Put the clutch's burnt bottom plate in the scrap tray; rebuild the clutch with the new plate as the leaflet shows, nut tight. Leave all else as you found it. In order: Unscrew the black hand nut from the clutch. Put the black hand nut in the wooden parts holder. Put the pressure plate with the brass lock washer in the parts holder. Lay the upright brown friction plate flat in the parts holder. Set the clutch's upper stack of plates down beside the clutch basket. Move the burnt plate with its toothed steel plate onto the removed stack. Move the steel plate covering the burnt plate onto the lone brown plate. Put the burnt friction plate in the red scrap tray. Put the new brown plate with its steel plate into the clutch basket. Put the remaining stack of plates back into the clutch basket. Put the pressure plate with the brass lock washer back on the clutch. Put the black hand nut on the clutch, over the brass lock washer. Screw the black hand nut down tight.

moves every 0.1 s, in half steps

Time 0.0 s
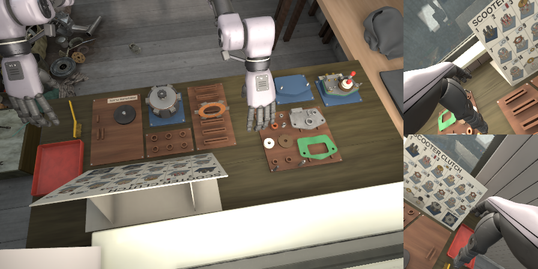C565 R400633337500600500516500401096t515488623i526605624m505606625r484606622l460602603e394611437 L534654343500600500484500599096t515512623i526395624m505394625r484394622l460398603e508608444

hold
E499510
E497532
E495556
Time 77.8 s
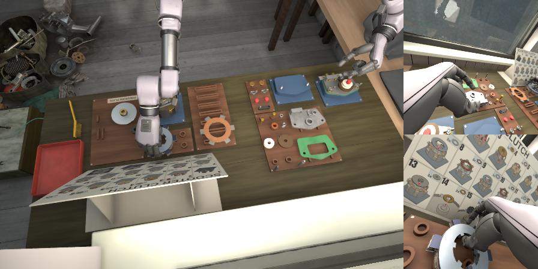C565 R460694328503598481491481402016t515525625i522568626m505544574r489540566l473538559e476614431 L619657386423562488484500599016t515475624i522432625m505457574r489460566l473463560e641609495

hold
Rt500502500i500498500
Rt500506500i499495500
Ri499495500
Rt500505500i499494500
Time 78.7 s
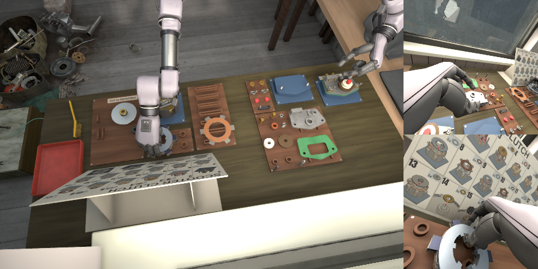C565 R460694328503598481491481402008t515530624i522562626m505544574r489540566l473538559e476614431 L619657386423562488484500599016t515475624i522432625m505457574r489460566l473463560e641609495

Rt501512497i499489496
Rm500500497r500500497l500500497
Rt502511497i499489496m500500497r500500497
Ri499490497m500500497l500500498
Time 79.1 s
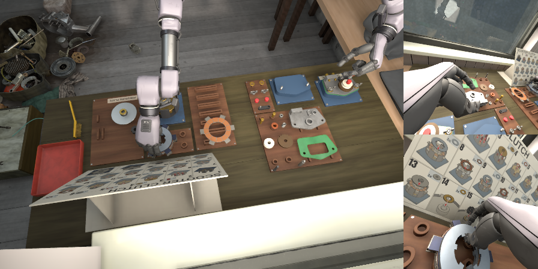C565 R460694328503598481491481402005t514532624i522560625m505544570r489540562l473538556e476614431 L619657386423562488484500599016t515475624i522432625m505457574r489460566l473463560e641609495

Rm500500497r500500497l500500498
R500498500
R500486500m500500497r500501497l500501498
R500474500
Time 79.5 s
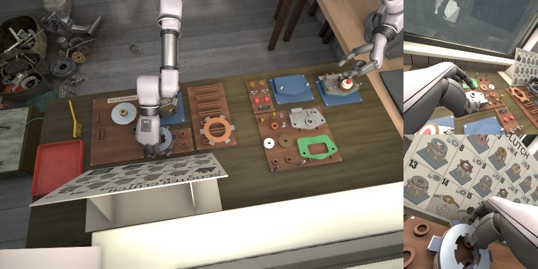C565 R460693328503598481491481402005t514532624i522560625m505544567r488541559l473538554e475614431 L619657386423562488484500599016t515475624i522432625m505457574r489460566l473463560e641609495

R498472500m500500497r500501498l500501498
R500474500
R500484500
Rt503511497m500501498r500501499l500501499
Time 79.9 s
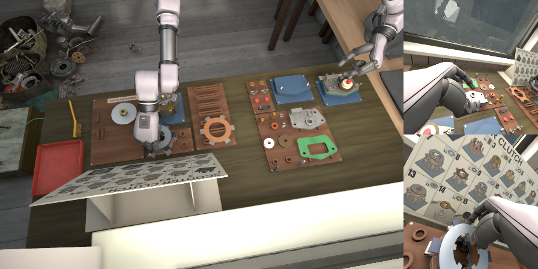C565 R460688328503598481491481402005t514532624i522560625m505544564r488541557l473539552e474615434 L619657386423562488484500599016t515475624i522432625m505457574r489460566l473463560e641609495

hold
hold
hold
R501510496506504501500
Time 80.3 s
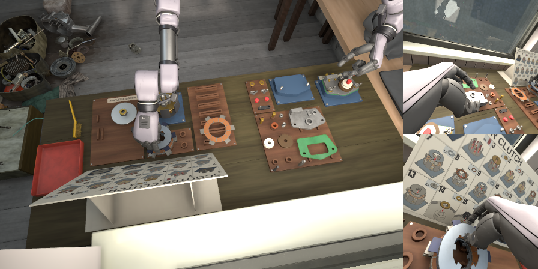C565 R460688328503598481491481402005t514532624i522560625m505545562r488542556l472540551e474615434 L619657386423562488484500599016t515475624i522432625m505457574r489460566l473463560e641609495

R501518494512506502500
R503520492514504502500
R503518496512502502500
R502516498508502501500
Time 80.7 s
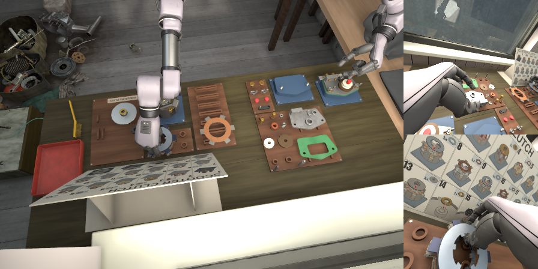C565 R460692327501599489488490401005t514532624i522560625m505545562r488542556l472540551e477614429 L619657386423562488484500599016t515475624i522432625m505457574r489460566l473463560e641609495

R502514498
R500508500
hold
hold
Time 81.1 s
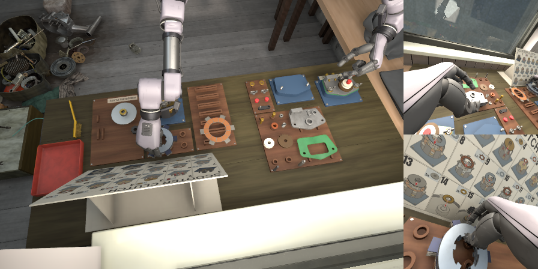C565 R461694327501600491488491401005t514532624i522560625m505545562r488542556l472540551e478614427 L619657386423562488484500599016t515475624i522432625m505457574r489460566l473463560e641609495

hold
R500500500t502508498i499493498
Rt501503499i500498499
Rt500499500i500501500
hold
Rt500499500
Ri500501500
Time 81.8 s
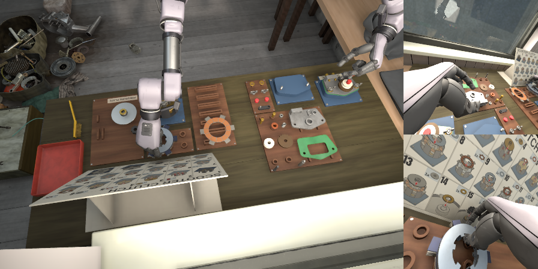C565 R461694327501600491488491401008t514530624i522562625m505545562r488542556l472540551e478614427 L619657386423562488484500599016t515475624i522432625m505457574r489460566l473463560e641609495

Rt500497500i500503500
Rt501494500i501506500m500499503r500499503l500499502
Rm500498507r500499505l500499504
Rt501497500m500498508r500499505l500499504
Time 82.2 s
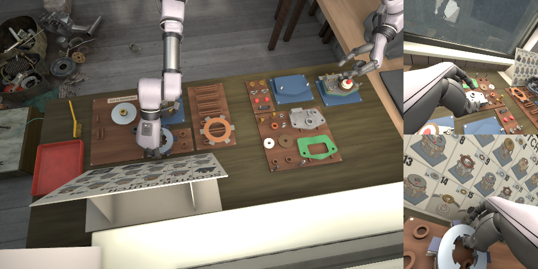C565 R461694327501600491488491401016t515525624i522567625m505543567r488541560l473539554e478614427 L619657386423562488484500599016t515475624i522432625m505457574r489460566l473463560e641609495

Rm500500506r500499506l500499505
Rm500501505r500499505l500499504
Rl500499503
Rr500500502
Rm500500501
